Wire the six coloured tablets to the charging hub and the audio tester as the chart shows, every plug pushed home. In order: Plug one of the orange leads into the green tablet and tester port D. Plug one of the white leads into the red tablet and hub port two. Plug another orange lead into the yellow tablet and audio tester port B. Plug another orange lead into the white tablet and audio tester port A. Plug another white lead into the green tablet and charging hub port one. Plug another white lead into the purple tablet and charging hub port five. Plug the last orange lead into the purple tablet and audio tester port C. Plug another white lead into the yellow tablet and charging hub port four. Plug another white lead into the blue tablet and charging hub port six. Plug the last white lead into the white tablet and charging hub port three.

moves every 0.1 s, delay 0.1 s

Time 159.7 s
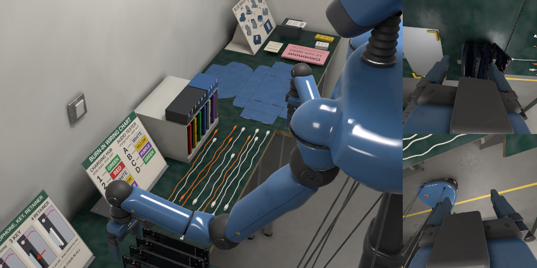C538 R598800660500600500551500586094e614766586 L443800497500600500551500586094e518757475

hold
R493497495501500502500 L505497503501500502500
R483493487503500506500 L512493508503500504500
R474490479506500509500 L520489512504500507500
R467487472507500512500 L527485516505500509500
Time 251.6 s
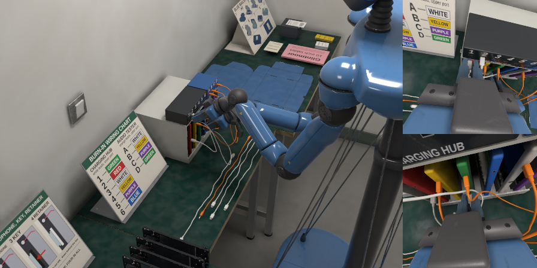C538 R506821677430564532541500591011e626796652 L494790651430564531541500591012e580791580

hold
hold
hold
hold
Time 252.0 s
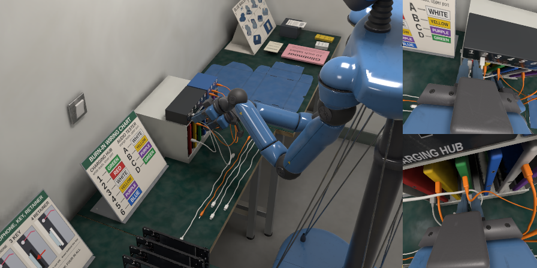C538 R506821677430564532542500591011e626796653 L494790651430564531541500591012e580791580

hold
hold
R496499503 L496500502
R493499505 L492500504
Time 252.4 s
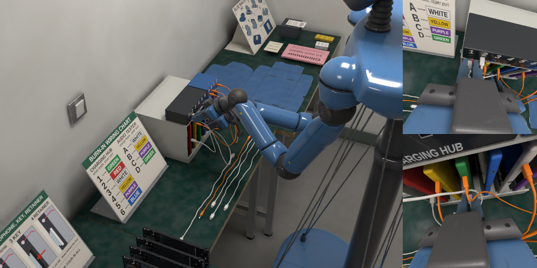C538 R506821677430564532542500591011e626796653 L494790651430564531541500591012e580791580

R492500504500500501500 L492499504501500501500
R493500503501500502500 L493499503501500502500
R492499503501500503500 L492499503502500503500
R490499504501500504500 L490499504502500504500
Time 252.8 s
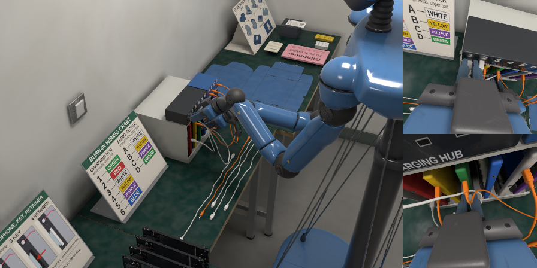C538 R504820678430563532542500591011e624795653 L492790652430564532541500591012e579791581

R489499505502500504500 L489499505502500505500
R488499506502500504500 L489499506503500505500
R489499506502500504500 L491499505502500504500
hold
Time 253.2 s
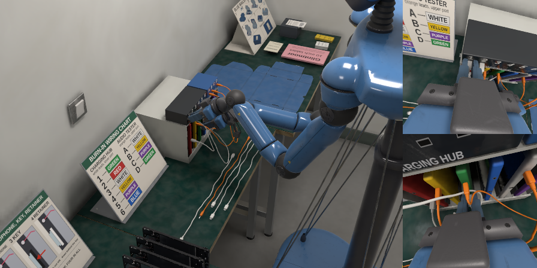C538 R503821678428560533542500591011e624795653 L491790652427560533541500591012e579791580

hold
hold
hold
hold
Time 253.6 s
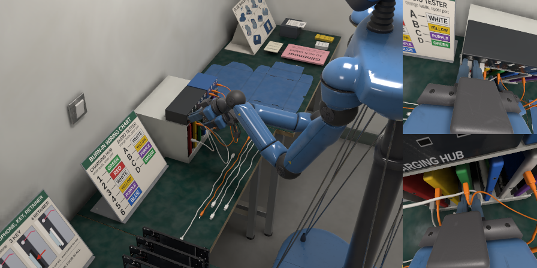C538 R503821678427560533542500591011e624795653 L491790652427560533541500591012e580791580

hold
R495499503 L495500503
R499499501500500501510 L499500501501500501510
R499499500500500501509 L500500501501500500509
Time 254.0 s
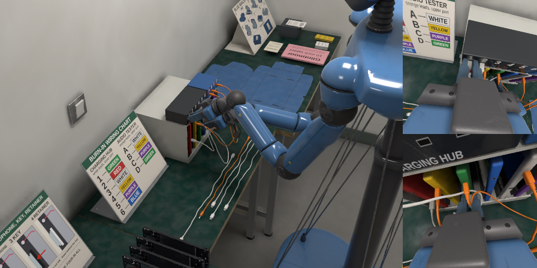C538 R503821679427559533542500591011e624795653 L491790652427559533541500591012e580791580

R499499500
hold
hold
hold
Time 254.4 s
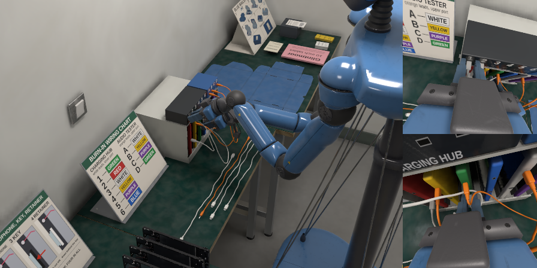C538 R503821679427559533542500591011e625796653 L491790653427559533541500591021e580791579

hold
hold
hold
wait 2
R511495496499500497500 L510495495499501498500
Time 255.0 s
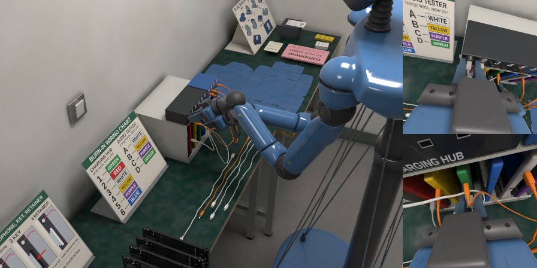C538 R502820678426559534542500591020e625796653 L491790653427559533541500591021e580792579

R523490490497500494495 L521491490497500495495
R534491483498500495500 L532492485498500496500
R543496480 L539496481499499498500
R548498478 L538504475499496499500
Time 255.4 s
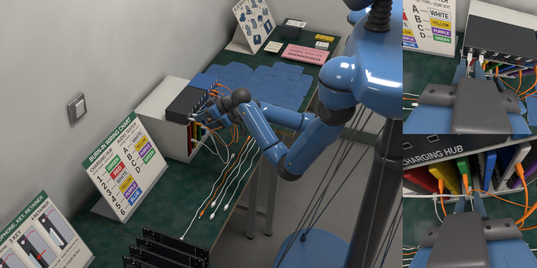C538 R511818675430564532542500591020e631797652 L499787649430563532542500591021e583793577

R548500477499501500500 L533512470499493499500
R544504479499505498500 L521520466500489500500
R539508481499509497500 L509526463500485500500
R528512486498513497500 L501529463500483499500
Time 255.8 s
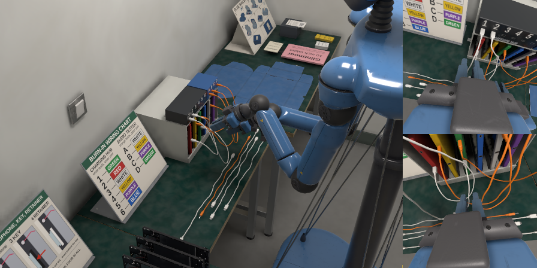C538 R532818665432565534545500589015e650798651 L513792636427564525532500595016e594797566

R517515491497516496500 L498529464500482500500
R510516494496518495500 L496528464499482500500
R507514495496518495500 L495526464499483500500
R505514496497518496500 L493523464500483500500
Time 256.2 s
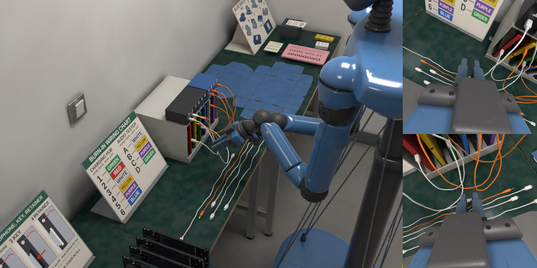C538 R542824660445570545564501577015e650798651 L513805620424564504506500600016e600798557

R504514496496517496500 L491520463500483500500
R504514497495517496500 L489518462500483500500
R503514498495518497500 L488516462500482500500
R503514497496518497500 L486514462500482500500
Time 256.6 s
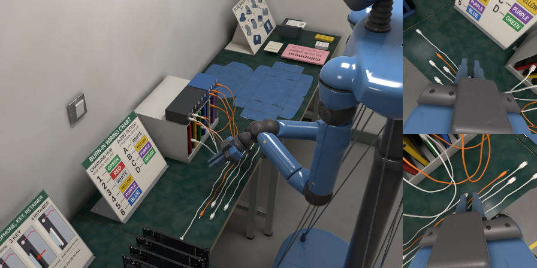C538 R544830659463576554582500557015e641798649 L509814603425564485479500598016e603798553

R503514497495517497500 L484511462500483500500
R503514497495517498500 L483510461499483500500
R503514498495518499500 L482510462499483500500
R502511498496518499500 L482509462500483500500
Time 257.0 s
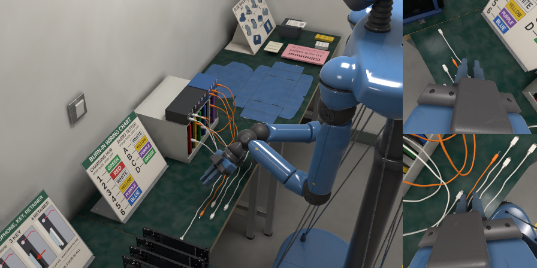C538 R545837658481581556595500532015e633797647 L502820585432564465454500589016e601798555

R501508499496517499500 L483509461500483500500
R501505500497517499500 L483509462500483500500
R501503500497518500500 L483510462500483500500
R500502501497518500500 L482509462500482500500
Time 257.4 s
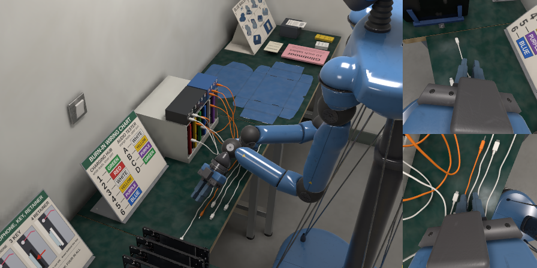C538 R546841657497584554600500505015e625795645 L494825568444564448432500574016e595798558

R499502501498518500500 L482509462500483500500
R499501501498518500500 L483509463500483500500
R500501500498517500500 L484508465500484500500
R500500500499513500500 L487506474500488500500
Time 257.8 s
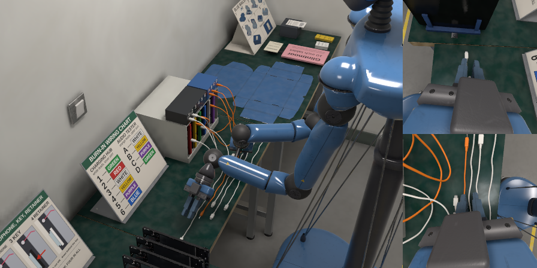C538 R545842658512586550597500477015e617793645 L486829551460564435415500553016e584796560

R499500500499509501500 L492504483500492500500
R500500501499505501500 L496501491500496500500
R501500500500502500500 L499500496
hold
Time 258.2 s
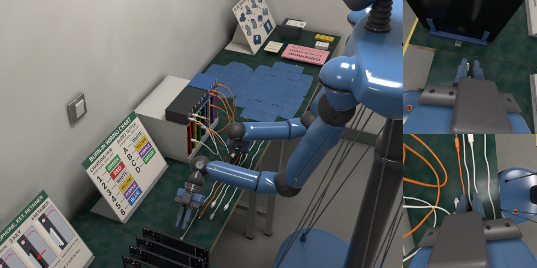C538 R545842658519587546593500462015e613791645 L482831542469565430409500540016e577794561

L500500500500500500500
hold
hold
hold
R496499501503500499503 L500503500500500500503
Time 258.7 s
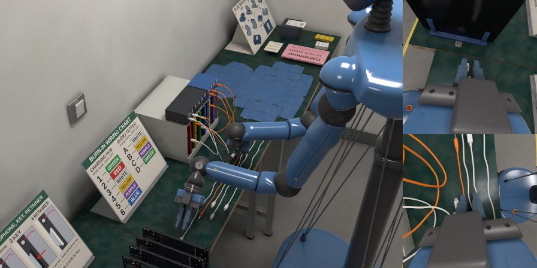C538 R545842658519587546592500462015e613791645 L482832542469565430408500540016e577794560

R492499502507501497500 L500508499
R489499501510501496500 L500512499
R488499501511500495500 L499515499500501500500
R487499501512500495500 L499516499
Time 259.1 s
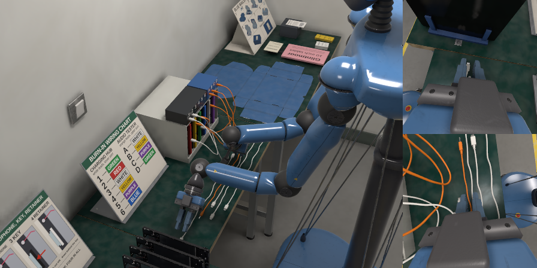C538 R541842658524580556592500461015e604787641 L482836541469564430409500540019e577794560

R487499502512501495500 L500516498
R489499501510501496500 L500514499
R490501501508500496500 L500512500500501500500
R494507500505500498500 L500509500
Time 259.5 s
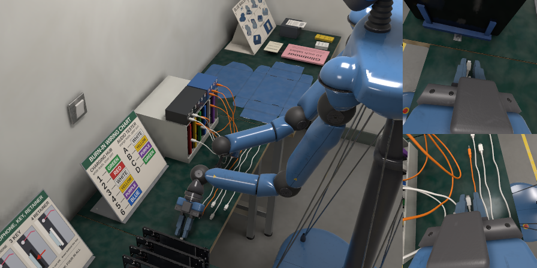C538 R537842659529568567592500460018e594780638 L481842541469564430409500541019e576794560

R498510500502500500500 L501506500
R501507500 L500502500
hold
hold
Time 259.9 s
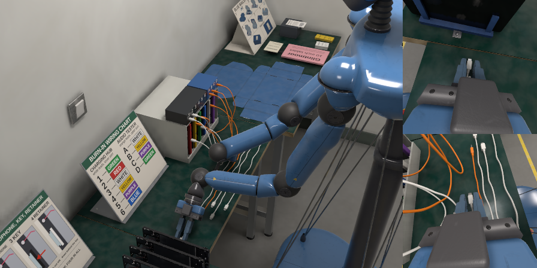C538 R535845659531564570592500460018e588774636 L481845541468564430409500542018e576794560

R500500500500500500482 L500500500500500500482
hold
hold
hold
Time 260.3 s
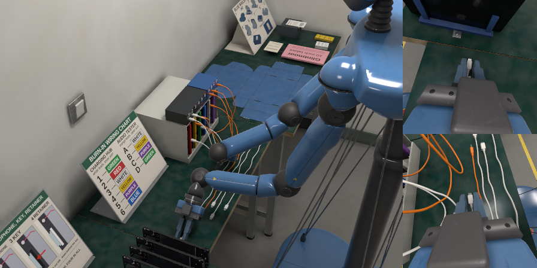C538 R535845659531564570592500460016e588774636 L481845541468564430409500542012e576794560

hold
hold
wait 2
R501496499496500502500 L503487501500502500500
R501492497492500503500 L506475502500504500500
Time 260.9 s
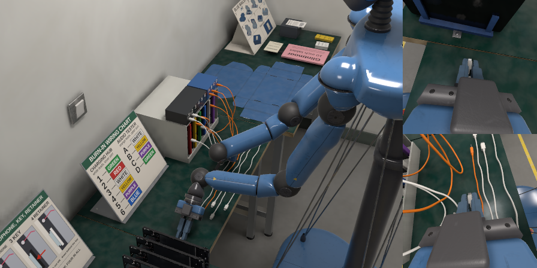C538 R535844659530566569592500460011e590776637 L482843541467564431410500543012e578795560

R504488496490498504500 L509469504500509500500
R505484495491496504500 L510469507500515500500
R506483495494492502500 L510470510500517500500
R505482495497487501500 L510472514499518501500
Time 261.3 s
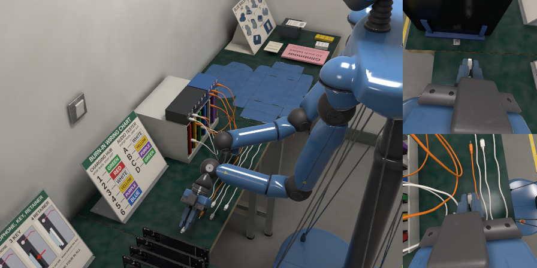C538 R536839657523576561593500464011e599783639 L485831544456565438418500557012e586797558

R505483496500484500500 L512474522499518501500
R505483497501484499500 L514476529500517500500
R505484499502484499500 L515480536500516500500
R505486500502484500500 L516484542500514500500
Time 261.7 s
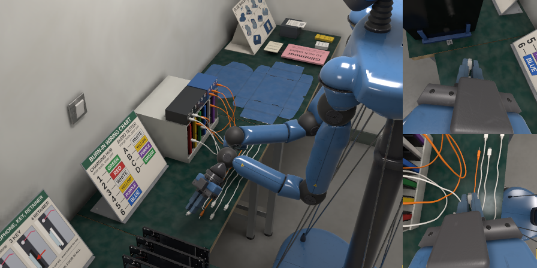C538 R539831655508577564599500488011e609789640 L491819554441564451436500577012e598798555

R506487502502483500500 L516485544500513500500
R506488504502483500500 L516486544500514500500
R506490506502484500500 L517486544500514500500
R507491508502484501500 L517486544500513499500
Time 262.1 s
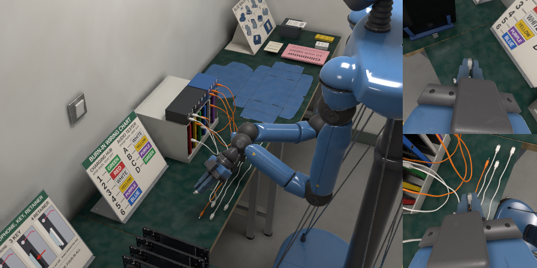C538 R541825656491575566599500514011e620794642 L498813574431564465455500589012e602798553

R507492512503484501500 L516486544500513499500
R507494515503484501500 L517486544501513500500
R508496518502483501500 L517487545501513500500
R509497521502483501500 L516487545500513500500
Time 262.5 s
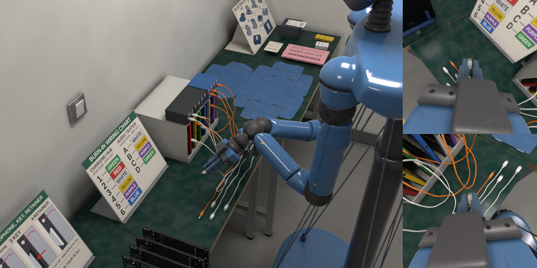C538 R544822662473572564592500538011e633797646 L506806594426564480473500596012e603798553

R509498522502484501500 L516487545500513500500
R509499522502484501500 L515486546500513500500
R510499522502484502500 L514487546500513500500
R510498522502484502500 L514488547501513499500
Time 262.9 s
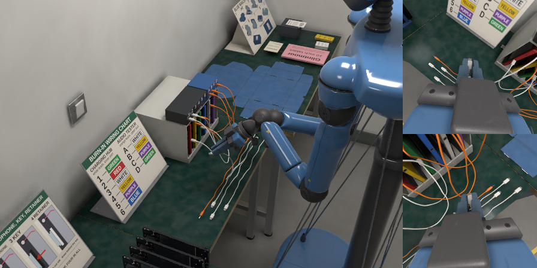C538 R548822672457570557580500561011e648799651 L513800614423564495493500600012e600798558

R510498522502483502500 L514488547501513499500
R509499522502483502500 L513488546500512500500
R507499523502484502500 L512489547500512500500
R503498524502484502500 L511489548500512500500
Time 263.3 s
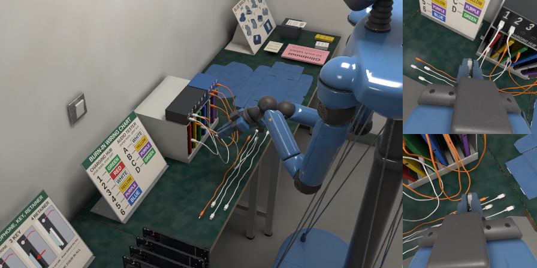C538 R552821682442568545561500579011e664797650 L519795635424564509512500599012e596797566

R495498527502485502500 L511489547500512500500
R485499529501487502500 L512489547500512500500
R473499527501492502500 L511489547501511500500
R465499522501496501500 L508490546501511499500
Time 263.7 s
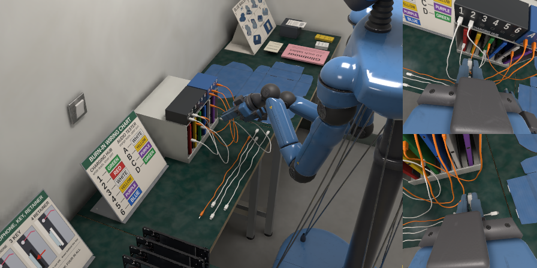C538 R548821694431565533543501590011e663797645 L524790657427564523530501595012e593794578

R461500519 L496495542500509499500
R461500519 L481500537500507500500
R465499521 L470504527
R470499523 L465505519
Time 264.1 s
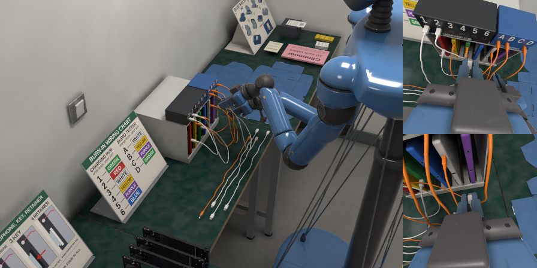C538 R531821703430564531541500591011e646798652 L520789675430565531541500591012e588789590

R478499518 L470503513
R485499512 L479500508
R493499507 L489499503
R498499502 L495499500
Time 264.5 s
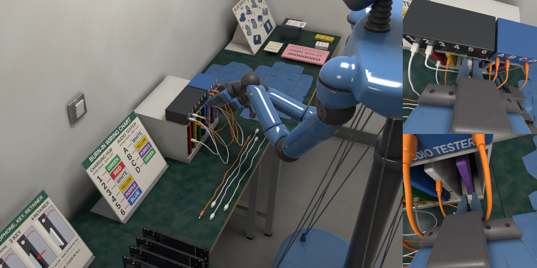C538 R522821711430564531541500591011e633797658 L508790680430565532541500591012e582785596

R499499500
L500499500
hold
hold
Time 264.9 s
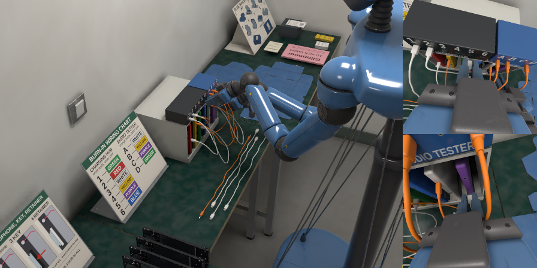C538 R521820711430564532541500591011e633797658 L508790680430564532541500591012e581785596

hold
hold
hold
hold
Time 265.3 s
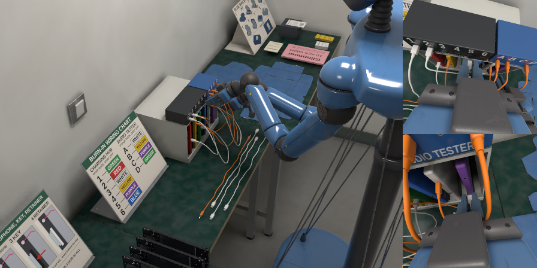C538 R521820711430564532541500591011e633797658 L508790680430564532541500591012e581784596

hold
hold
hold
hold
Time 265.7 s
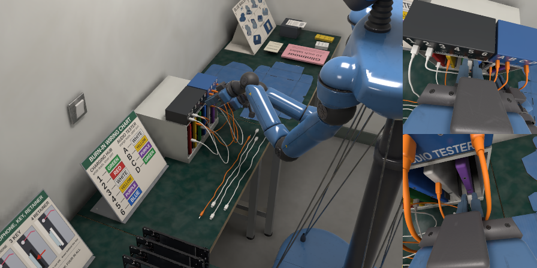C538 R521820711430564532541500591011e633797658 L508790680430564532541500591012e581785596

hold
hold
hold
hold
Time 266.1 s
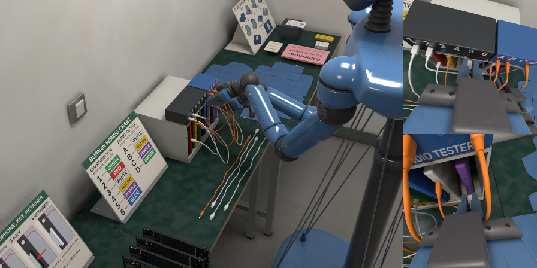C538 R521820711430564532541500591011e633797658 L508790680430564532541500591012e581785596

hold
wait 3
R497499502 L495500501
R493499503 L491500502
R492500503500500501500 L491500503501500501500
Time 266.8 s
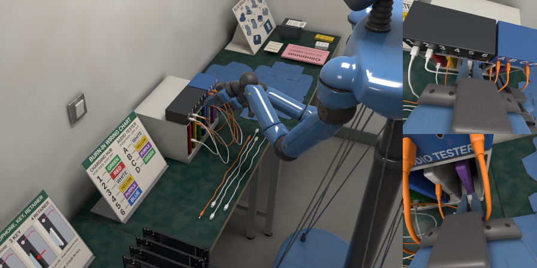C538 R520820712430564532541500591011e633797658 L506790680430564532541500591012e581784596

R493500503501500502500 L493501503501500502500
R493499503502500503500 L493500503501500503500
R491499504502500504500 L491500504502500504500
R490499505502500505500 L489500505502500505500
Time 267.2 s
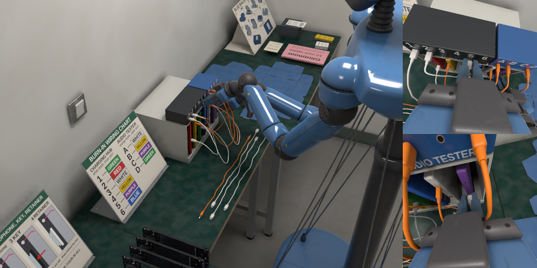C538 R519820712429562532541500591011e631797659 L505790681429562532541500591012e580784597

R489499505502500504500 L488500505502501505500
L489500505
R492498504501500503500 L491500504502500502500
hold
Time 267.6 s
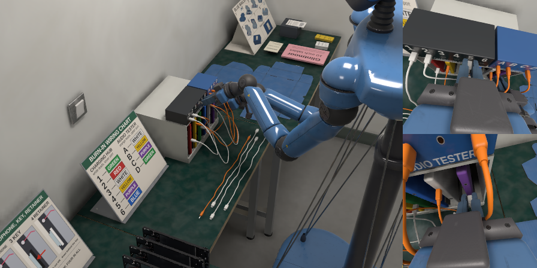C538 R518820713427560533541500591011e631797659 L504790681427560533542501591012e580784596

hold
hold
hold
hold
R496499502501500501500 L495500502501500501500
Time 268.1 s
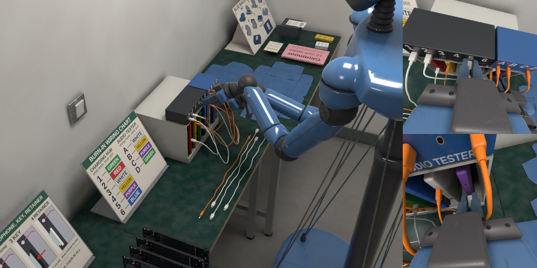C538 R518820713427560533541500591011e631797659 L504790681427560533542500591012e580784596

R500499500501500501510 L498500500501500501510
R500499500501500501509 L499500500501500501509
hold
R499499500500500501500
